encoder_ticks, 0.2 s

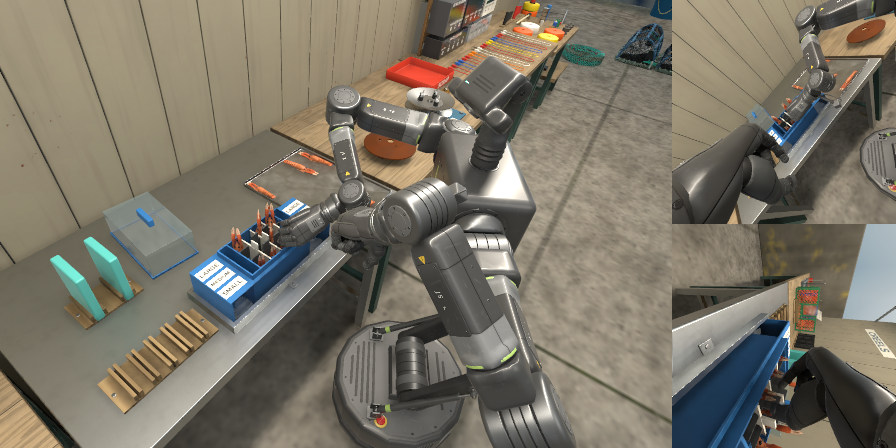R joints 99 13 -108 120 25 -78 41, 452 44 996, 71 -31 -63, 41 91 2, 12, tips 15 25 125, 16 59 126, 6 44 68, -10 42 60, -21 40 54. L joints -4 96 57 120 129 -91 -2, 261 303 1236, 0 0 -100, -65 76 0, 9, tips 15 -30 124, 16 -65 126, 6 -43 74, -10 -40 66, -21 -40 59. Torso joints 309. Base. Camera 300 783 1753, 2 -73 -68, -99 -9 7
3173,2198,815,3417,2331,1163,2515,12,15,25,125,16,59,126,6,44,68,-10,42,60,-21,40,54,1998,3138,2692,3417,3514,1014,2021,9,15,-30,124,16,-65,126,6,-43,74,-10,-40,66,-21,-40,59,309,0,0,2048

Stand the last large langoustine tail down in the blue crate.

3210,2209,872,3433,2441,1171,2494,12,15,25,125,16,60,126,6,44,68,-10,42,60,-21,40,54,1995,3135,2692,3420,3511,1015,2021,9,15,-30,124,16,-65,126,6,-43,74,-10,-41,66,-21,-39,58,311,0,0,2048
